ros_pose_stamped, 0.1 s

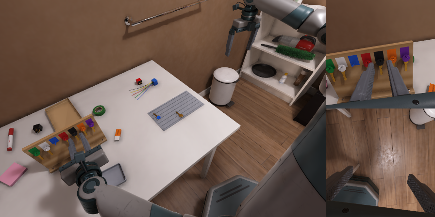R 689 -209 163, 0 0 -100, 0 -100 0, 128. L 478 666 139, 95 24 -22, 24 -97 -1, 29. Base. Camera 46 458 655, 64 -20 -74, -37 -93 -6
right_pose: {position: {x: 0.6887, y: -0.2088, z: 0.1635}, orientation: {x: 1.000, y: 0.000, z: -0.001, w: 0.001}}
right_gripper: {position: 0.1280}
left_pose: {position: {x: 0.4776, y: 0.6661, z: 0.1388}, orientation: {x: -0.777, y: -0.092, z: -0.618, w: 0.080}}
left_gripper: {position: 0.0293}
base: {forward: 0.0000, left: 0.0000, turn_left: 0.000}

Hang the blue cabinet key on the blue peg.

right_pose: {position: {x: 0.6885, y: -0.2088, z: 0.1635}, orientation: {x: 1.000, y: 0.000, z: -0.001, w: 0.000}}
left_pose: {position: {x: 0.4577, y: 0.6492, z: 0.1438}, orientation: {x: -0.786, y: -0.007, z: -0.614, w: 0.077}}
left_gripper: {position: 0.0305}
base: {forward: 0.0000, left: 0.0001, turn_left: 0.000}
